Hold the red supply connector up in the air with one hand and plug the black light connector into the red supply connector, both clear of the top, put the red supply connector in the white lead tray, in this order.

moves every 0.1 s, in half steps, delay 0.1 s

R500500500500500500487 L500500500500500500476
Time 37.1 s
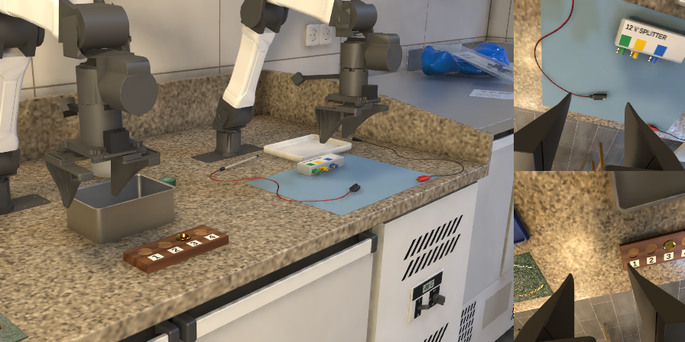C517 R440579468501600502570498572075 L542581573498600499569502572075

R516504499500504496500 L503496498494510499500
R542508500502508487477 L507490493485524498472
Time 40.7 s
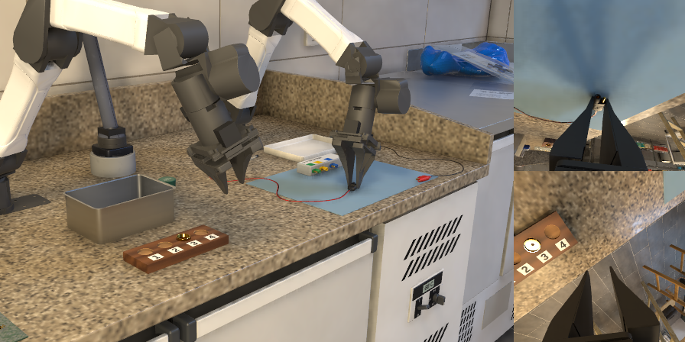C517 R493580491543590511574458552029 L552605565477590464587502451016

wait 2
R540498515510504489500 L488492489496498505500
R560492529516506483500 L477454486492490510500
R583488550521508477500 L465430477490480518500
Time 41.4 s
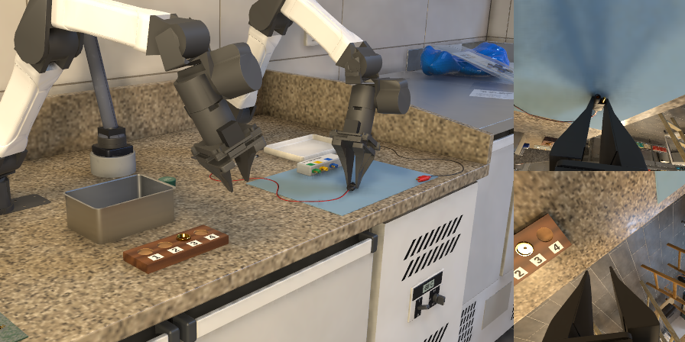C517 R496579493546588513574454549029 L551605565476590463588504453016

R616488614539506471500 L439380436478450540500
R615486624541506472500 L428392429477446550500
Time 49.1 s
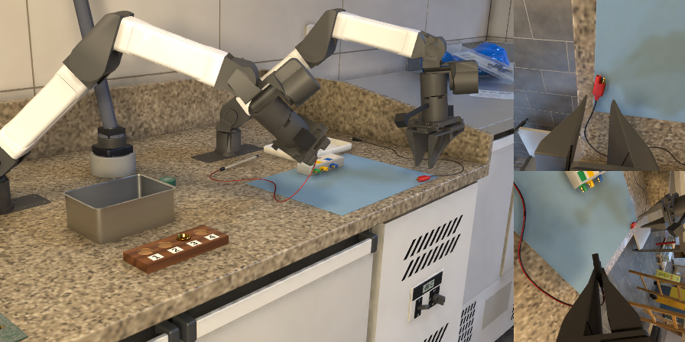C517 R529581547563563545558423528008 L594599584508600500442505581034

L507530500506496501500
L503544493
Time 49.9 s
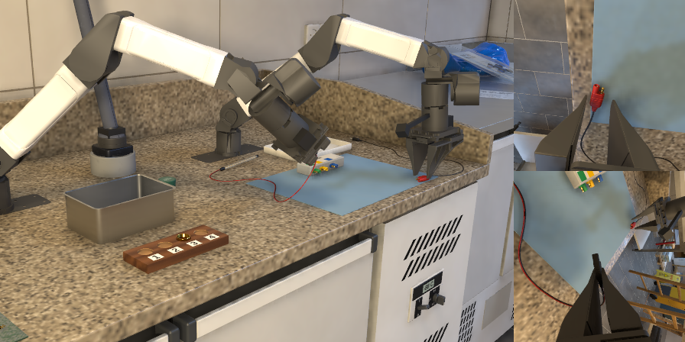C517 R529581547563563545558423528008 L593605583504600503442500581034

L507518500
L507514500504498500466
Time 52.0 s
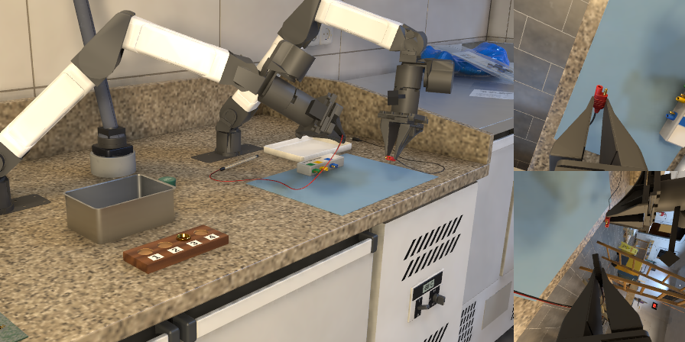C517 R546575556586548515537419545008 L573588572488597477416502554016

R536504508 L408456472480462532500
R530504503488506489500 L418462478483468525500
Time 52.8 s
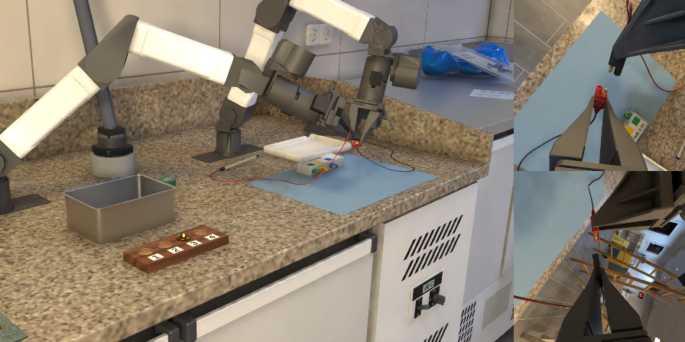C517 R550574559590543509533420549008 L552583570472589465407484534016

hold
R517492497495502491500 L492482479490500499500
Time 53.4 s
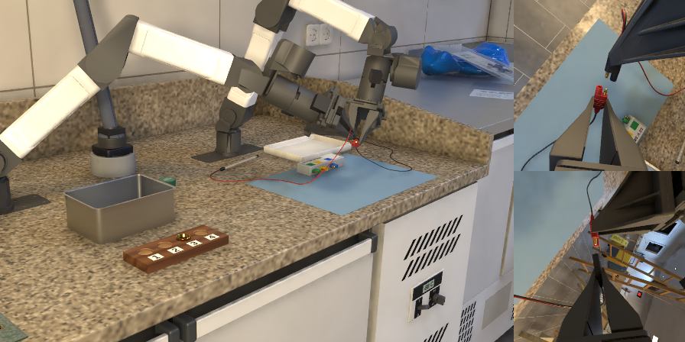C517 R550573558591542508532420550008 L551582568470588462408484535016

R513478494
L494488487
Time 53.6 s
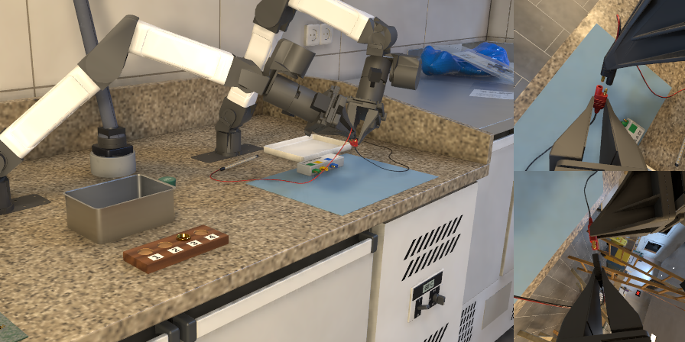C517 R550573558591541508532420551008 L551582567469587460408483535016

hold
L495490489
R508484497499502494500 L495488484494500501500
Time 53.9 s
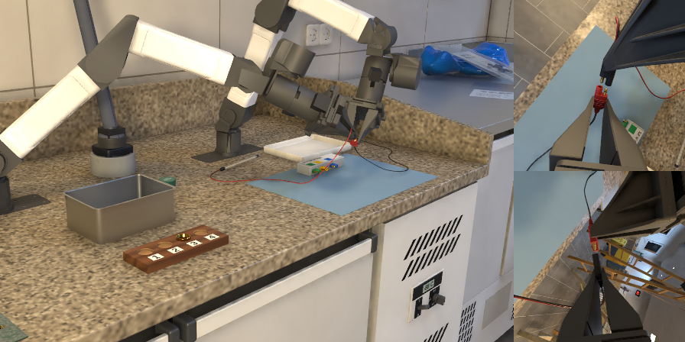C517 R550573558591541507532420551008 L550581567469586460408483536016

R504486500500500496500 L493488481493498504500
R504488500 L492486479493496504500
R504488500501500497500 L495486480
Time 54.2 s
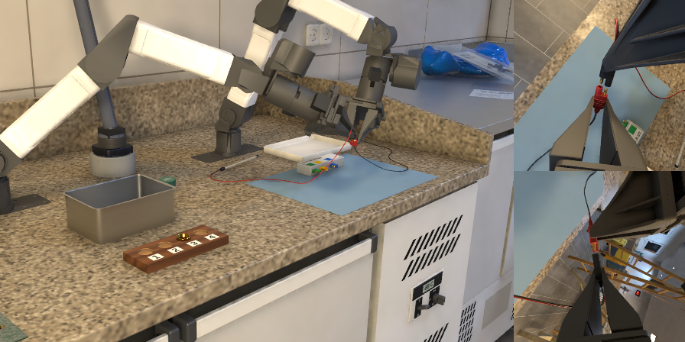C517 R550573558591541507532420551008 L550581566469586460408483536016

L496486482493496504500
R503490505 L497486483
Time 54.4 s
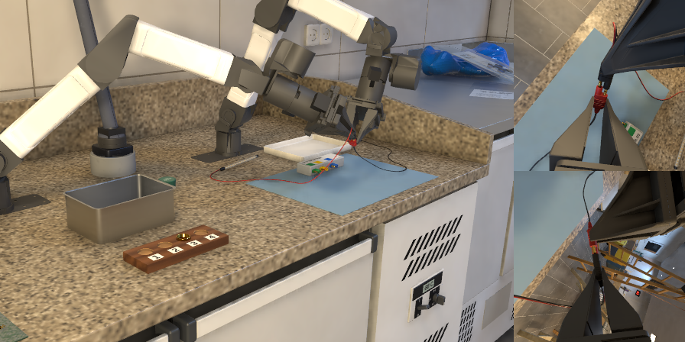C517 R550573557591541507532420551008 L550581566468586459408483535016

R498508527504492502500 L492472472486498504500
R492526547504486507500 L489460460480500505500
R491530550505486509500 L488458458477500505500
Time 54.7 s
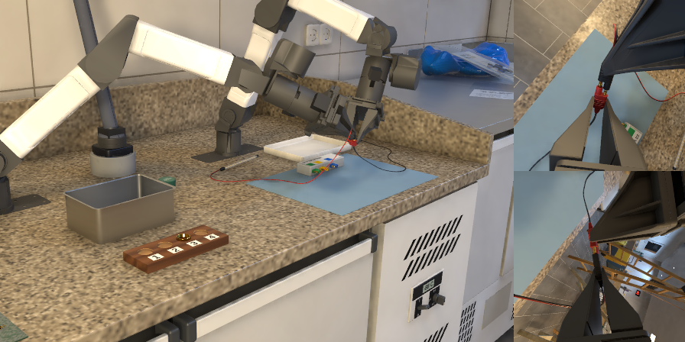C517 R550573558591541508532420551008 L550581565468585459408482535016

R490530549504486510500 L488458458
hold
hold
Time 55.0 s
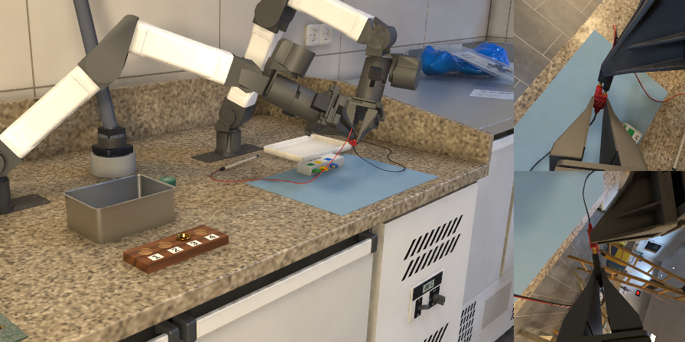C517 R550573558591541508532420551008 L550581565468585458408482535016

R473556578503472517500 L486442443469500507500
R447588613505458527500 L480418423456500509500
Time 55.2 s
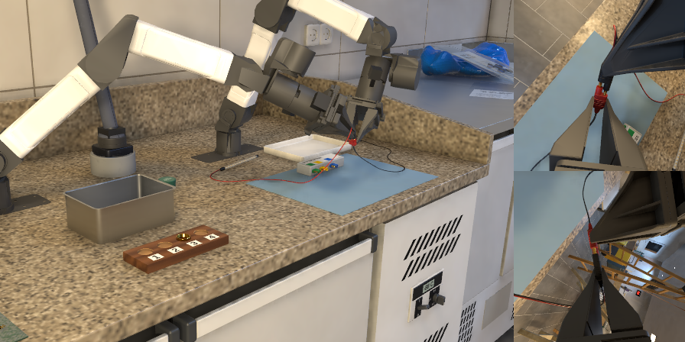C517 R550573558591542508532420551008 L550580565468585458408482535016

R398642674510438546500 L464372393433504513500
R339700738517416569500 L449320365407510517500
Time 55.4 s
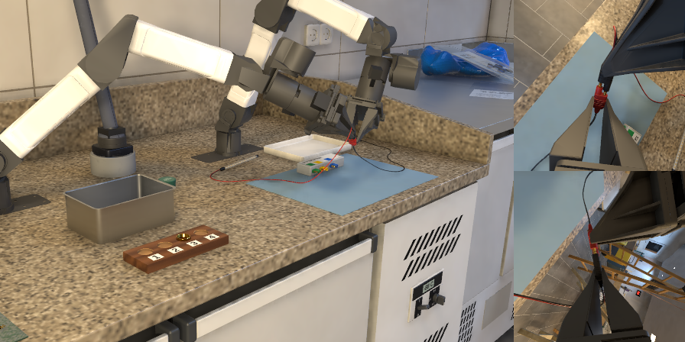C517 R550573558590542508532420551008 L550580564468584457408482535016

R271752795523398594500 L431264343381516524500
R210792837530384613500 L415218329360522528500
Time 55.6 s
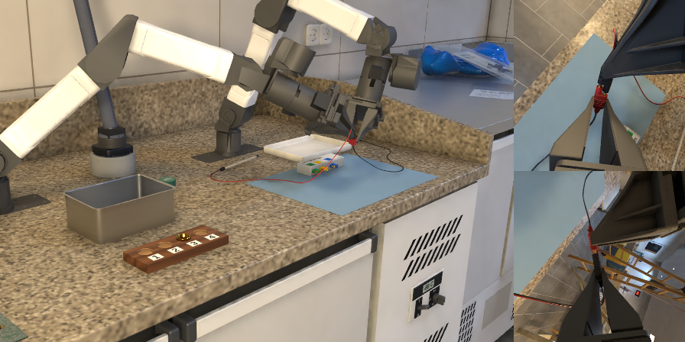C517 R550573560590542510531421552008 L550580563467584456408482534016

R199798842530382618500 L413210333357524527500
R214786825529388611500 L418226341365522525500
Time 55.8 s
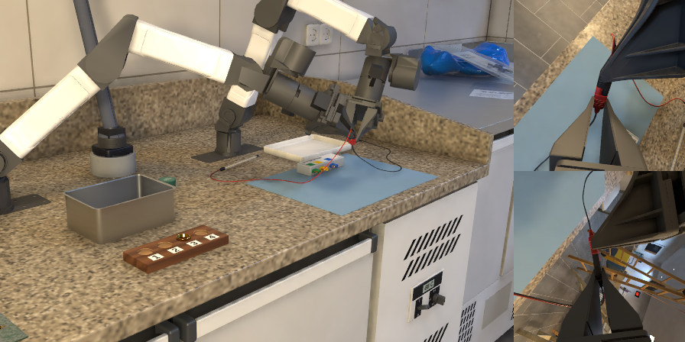C517 R549573561590543511531421553008 L549579562467583454408482534016

R298722759520414582500 L446296367398516518500
R388642676510444546500 L476378404438508510500
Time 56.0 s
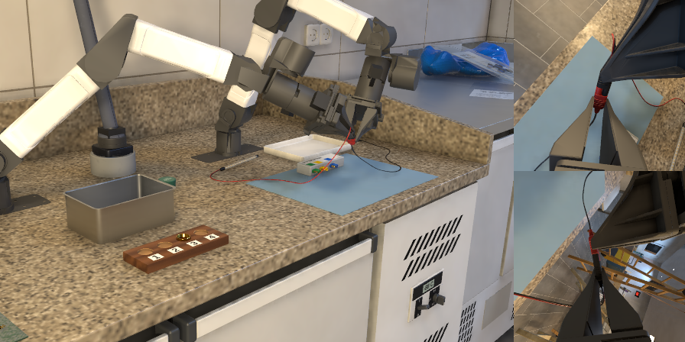C517 R548574562589543512531421553008 L549579562467582454408482534016

R501500502500500500500 L500500500500500500500
hold
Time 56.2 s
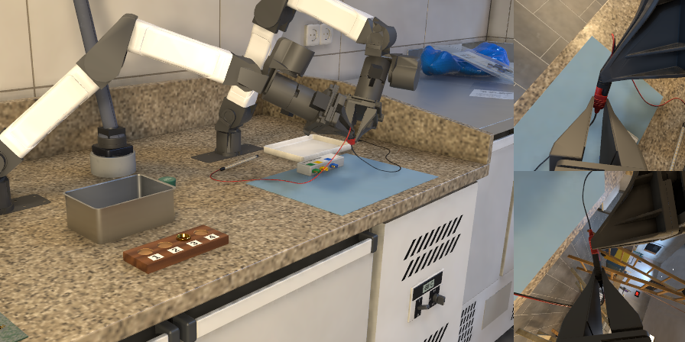C517 R549574561590543511531421553008 L549579562466582454408481535016

R495506515 L504500495497498499500
hold
hold
R503482508500500496500 L508506502502498499500
R509460492498504489500 L511514510507498496500
R504474510500500493500 L512504500501498497500
R495494534502492499500 L509492485493498497500
R494500539501490502500 L507488481
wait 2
R494500536501492502524
hold
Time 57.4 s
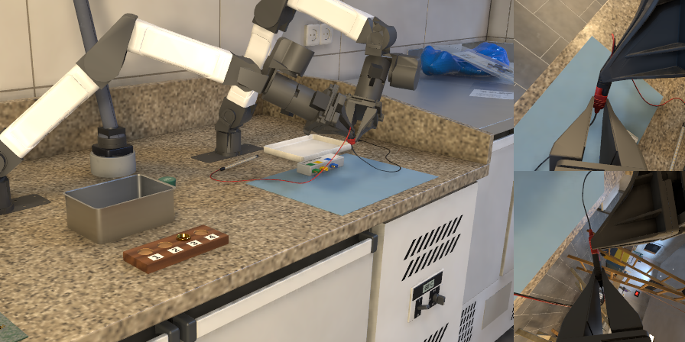C517 R550572558591541508531421552008 L549579563466583456408481534016

hold
R495500526
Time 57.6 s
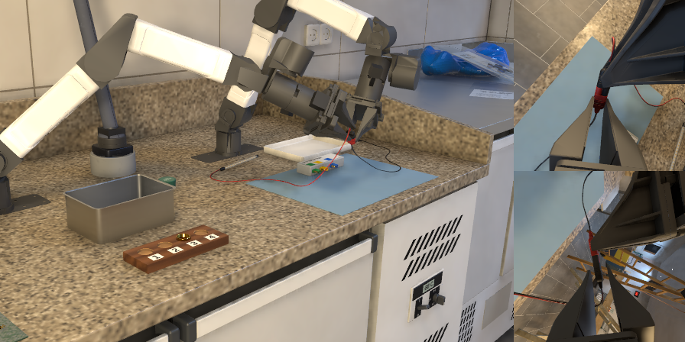C517 R549572560591541509531421553032 L549579563466583456408481534016

R497496514 L508488486
R497478502502498496500 L499486494495500496500
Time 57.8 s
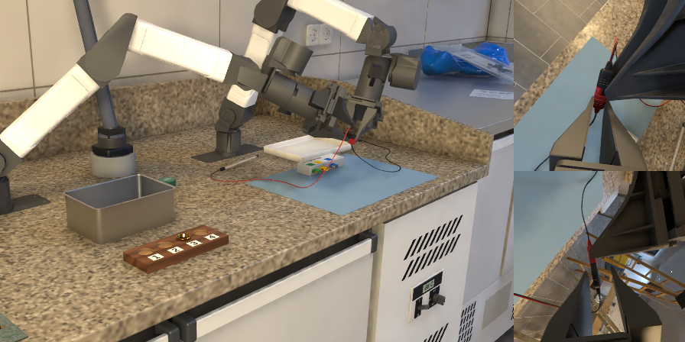C517 R549572561591541510530421553032 L549579563466583456408481534016

R491460496501500490500 L491484501497504495500
R472452501503496489500 L490486511499506491500
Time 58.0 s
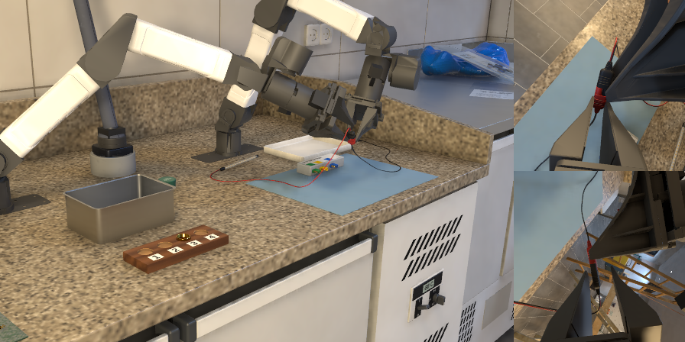C517 R549572561591541510530421553032 L549579563466583456408481534016

R452444502503490489500 L494488520500508488500
R436428492502488487500 L505490539501512476500
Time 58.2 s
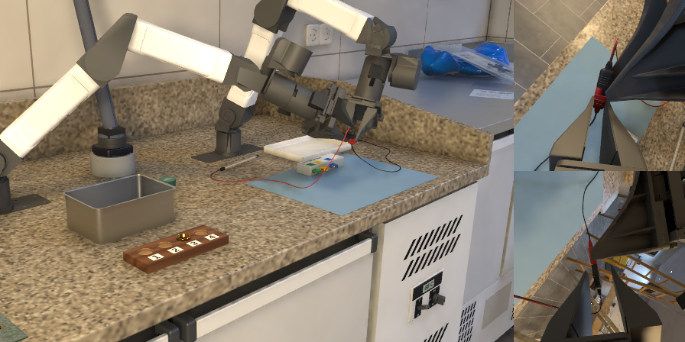C517 R548573561590542510531421553032 L549579563466583456408481534016

R431406479 L519494561504516465500
R431398465 L528496595508518455500
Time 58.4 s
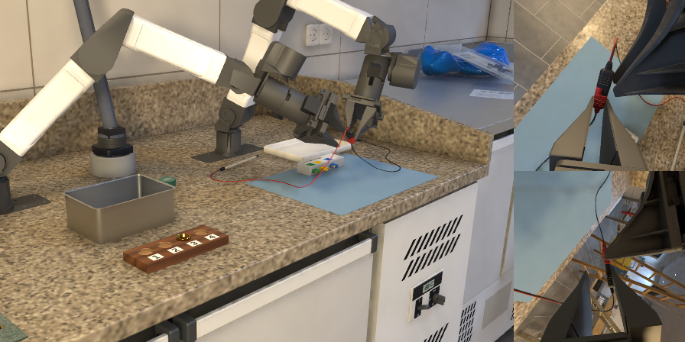C517 R543575560589544511533422553032 L549579564467584456408482535016

R432406448 L537496628512518448500
R437426436499494484500 L534502653518520446500
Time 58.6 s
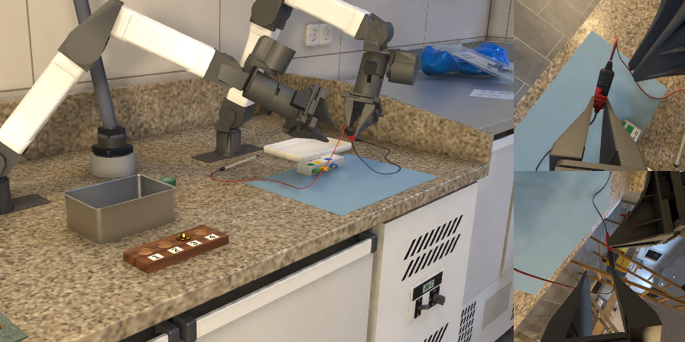C517 R538571559589543513531421553032 L550579569472586458408488538016

R436446431 L526510667523522446500
R434462435499494491500 L515518672528524450500
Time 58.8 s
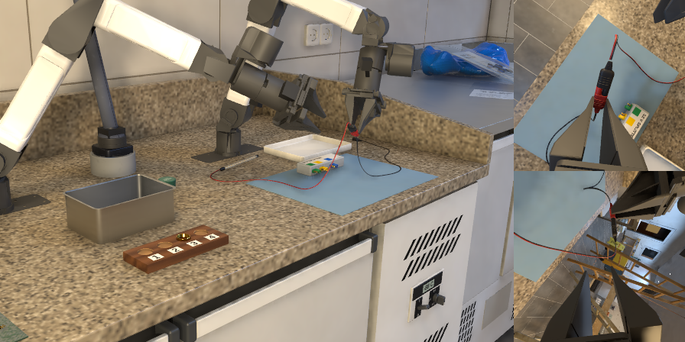C517 R532566553590541512529420553032 L553578581483591461408499539016

R431468437 L500526672533526454500
R434466442497494492500 L488530667537526458500
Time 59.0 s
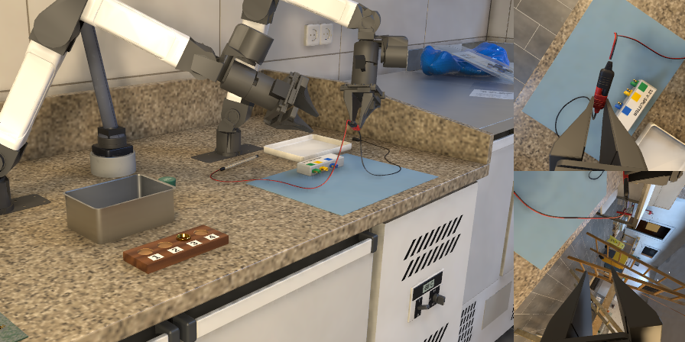C517 R529566549590541512529420553032 L555579590489593465409505540016

R444462448499496491500 L479534664540528461500
R459458460498496489500 L473544662542526465500
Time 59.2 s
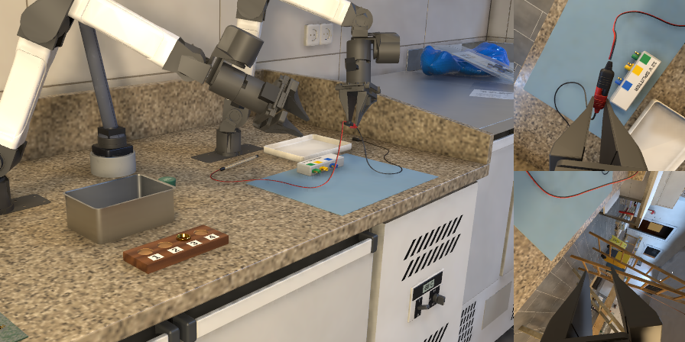C517 R524567544590543512531421553032 L554581602496596471410509543016

R470460474 L468554661543526471500
L459564655545524477500
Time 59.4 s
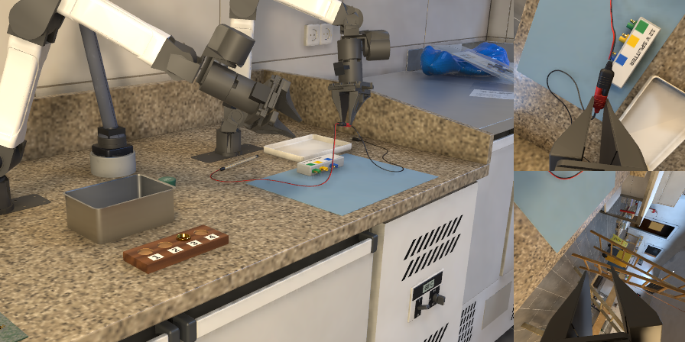C517 R520566539590543511531421553032 L552583613502598479413512547016

R486472497 L452568647543522483500
L446562630539518487500
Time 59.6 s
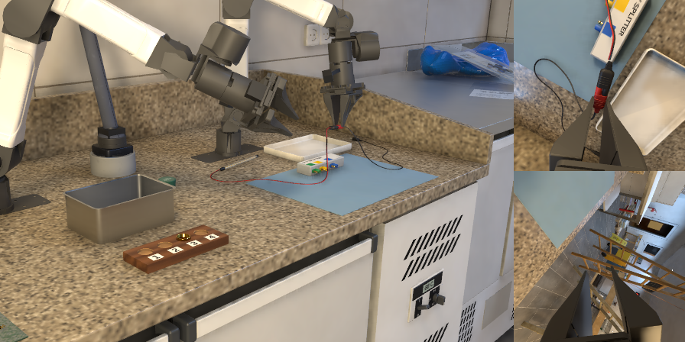C517 R519565538590542511531421553032 L548588624505599487415511551016

L449552612534514491500
L457540586526510493500
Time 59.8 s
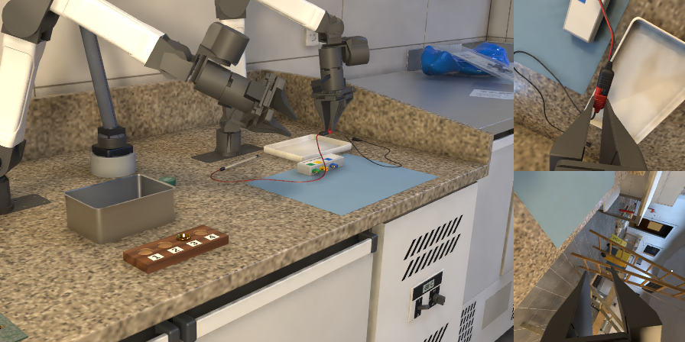C517 R519565538590542511530421553032 L543593633506600495416508553016

L468530562520508495500
L483518541
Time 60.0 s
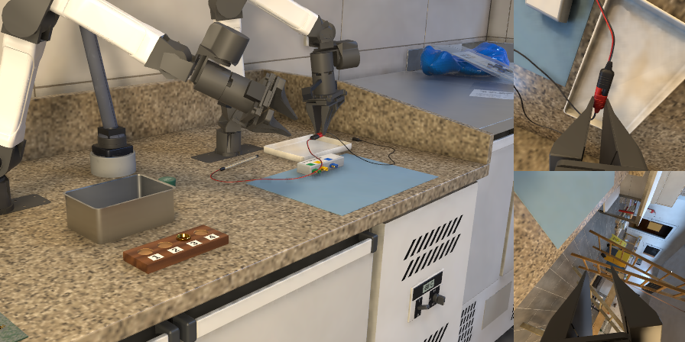C517 R519565538590542512530421553032 L538597640507600501416505555016

L492510526
hold
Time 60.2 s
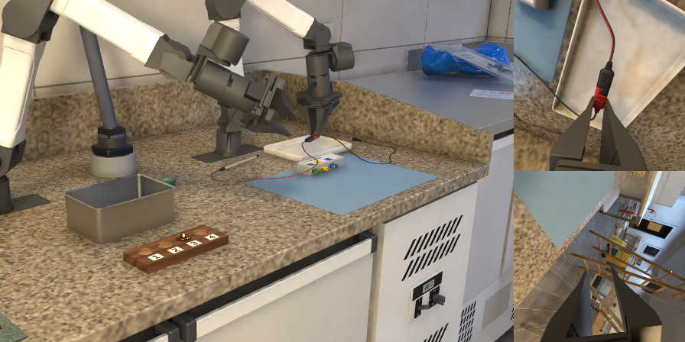C517 R519565538590542512530421553032 L537598642507600503417504556016

hold
hold
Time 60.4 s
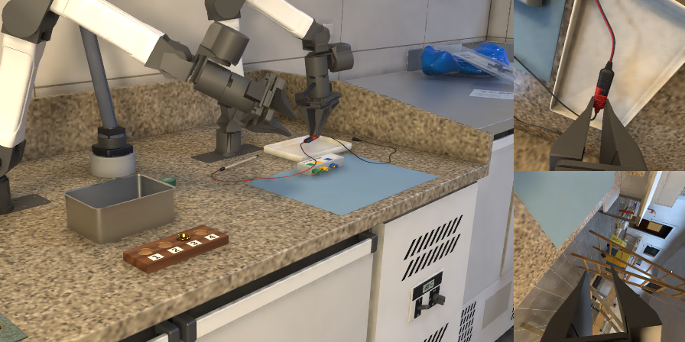C517 R519565538590542512530421553032 L537598643507600504417504556016

L501520509508502502500
L501536506509500506500
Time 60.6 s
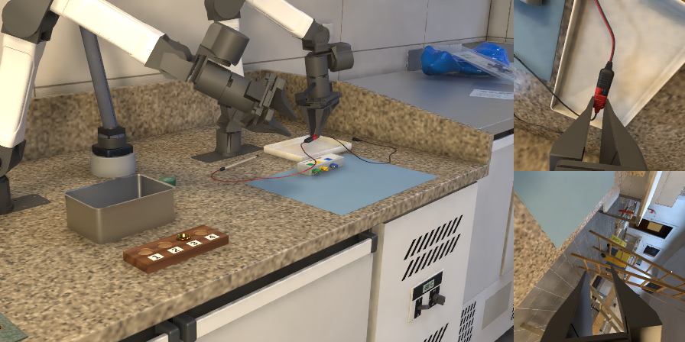C517 R519565538590542512530421553032 L537598643508600504418504557016

L500548504508502509500
L498554501
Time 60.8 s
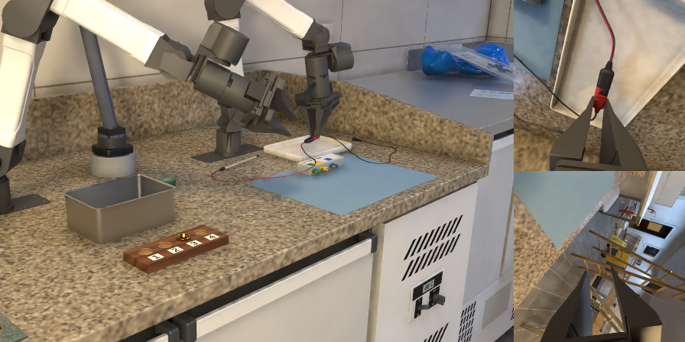C517 R519565538590542512530421553032 L537599643508600505418504557016

L493550500505500509500
L493542500
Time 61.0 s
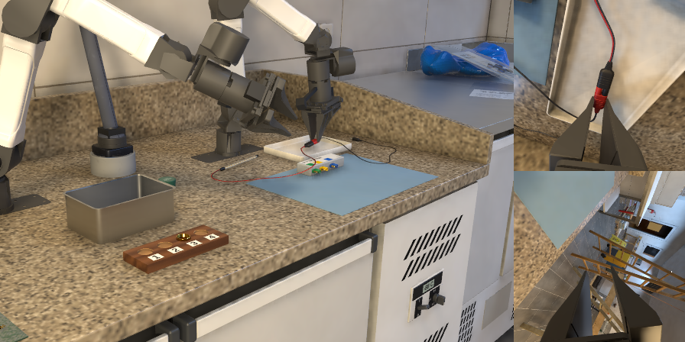C517 R519565538590542512530421553032 L537603643504600505419500558016

L494534501505498504500
L494530501
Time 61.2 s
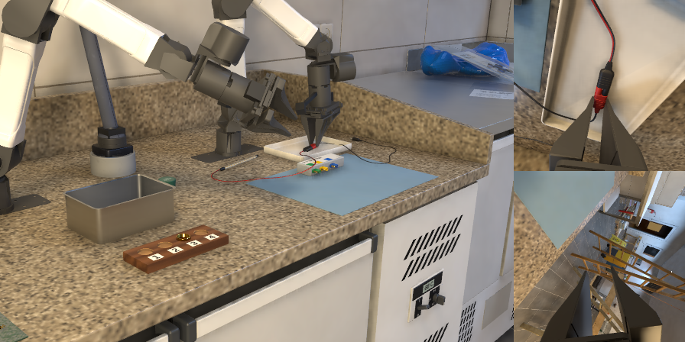C517 R519565538590542512530421553032 L537604642504600505419500558016

hold
L494530501505498504510
L494530501505498504508
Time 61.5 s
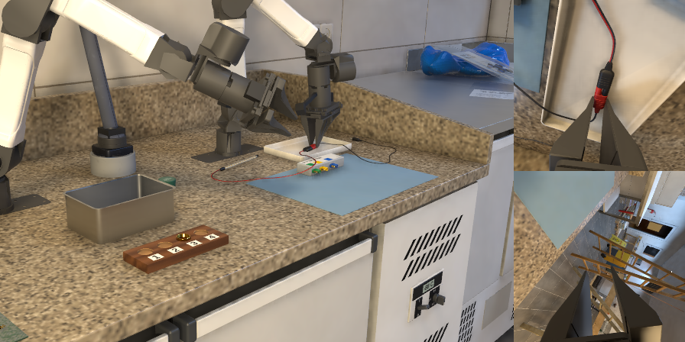C517 R519565538590542512530421553032 L537605642504600505419500558016

hold
hold
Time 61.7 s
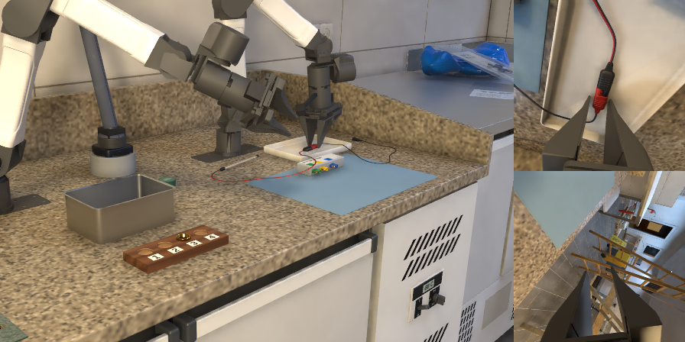C517 R519565538590542512530421553032 L537605642504600506419500559024

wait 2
L484494501503498508500
L473462498503498512511
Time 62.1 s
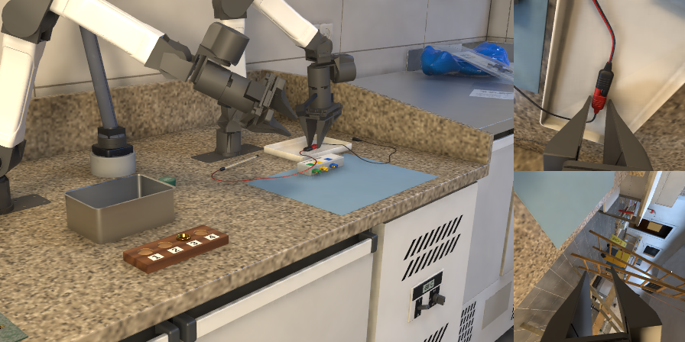C517 R519565538590542512530421553032 L537605642504600506419500559024

L467430497502498515500
L465398496502498515516
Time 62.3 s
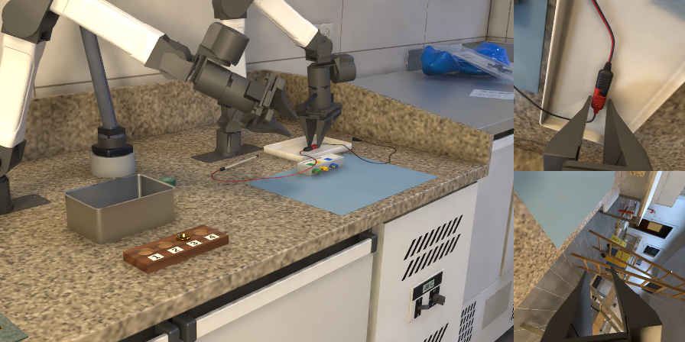C517 R519565538590542512530421553032 L536605642502600505419498559034

L487372498504498502500
L506364501506498494500
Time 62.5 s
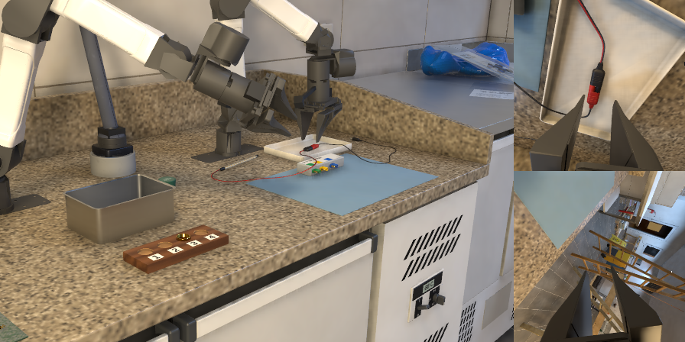C517 R519565538590542512530421553032 L535596642500600505419497559040

L510380501506498491500
L508406502506498494500
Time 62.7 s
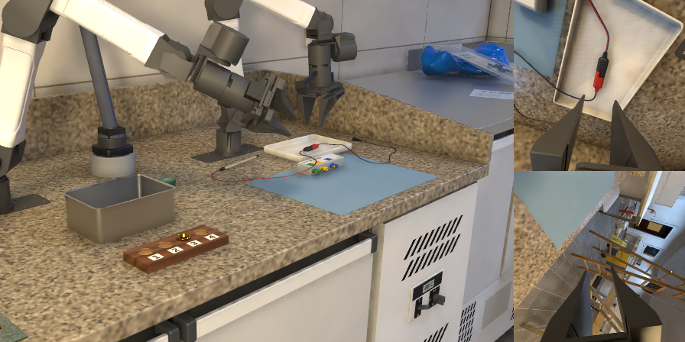C517 R519565538590542512530421553032 L537586642504600507419500559040

L498438501505498497500
hold
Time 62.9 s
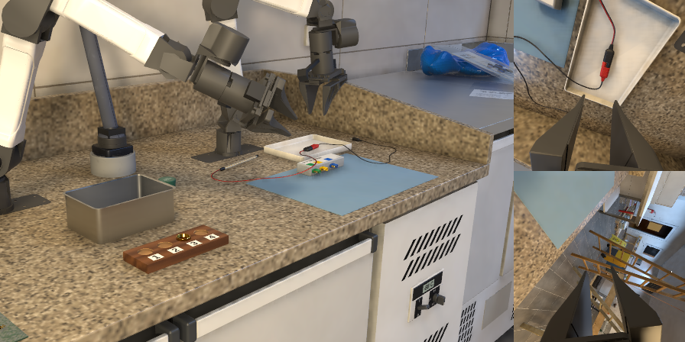C517 R519565538590542512530421553032 L538582643506600507419501559040

hold
hold
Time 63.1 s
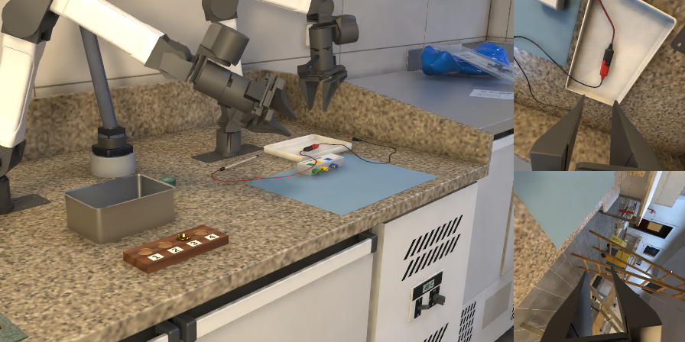C517 R519565538590542512530421553032 L538581642505600507419500559040

hold
hold
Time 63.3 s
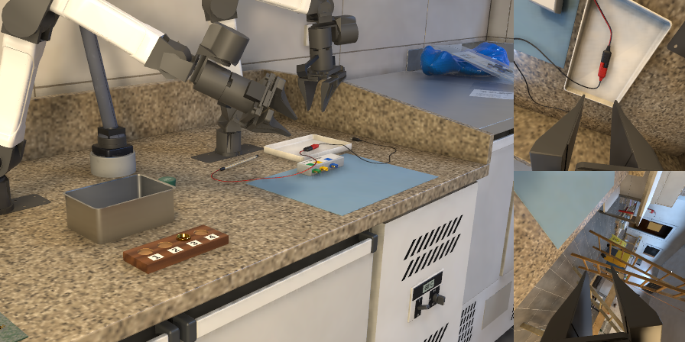C517 R519565538590542512530421553032 L537581642504600507419499559040

hold
hold
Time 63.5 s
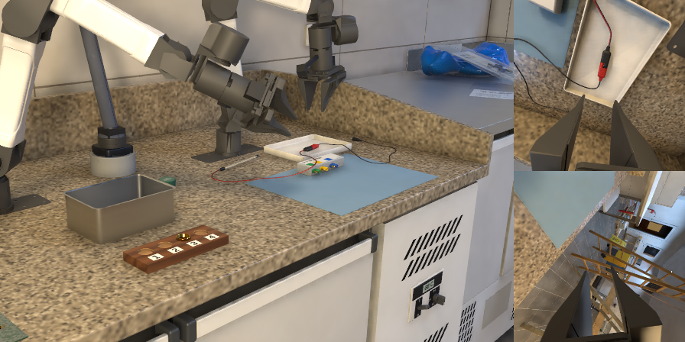C517 R519565538590542512530421553032 L537581642504600507419499559040

hold
hold
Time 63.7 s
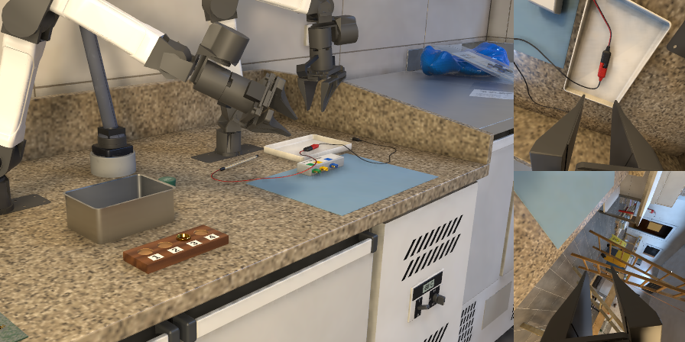C517 R519565538590542512530421553032 L537581642504600507419499559040

hold
hold
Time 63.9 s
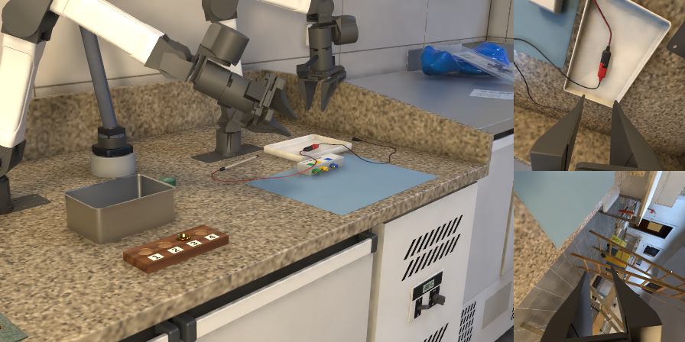C517 R519565538590542512530421553032 L537581642504600507419499559040

hold
hold
hold
hold
L502484503
done
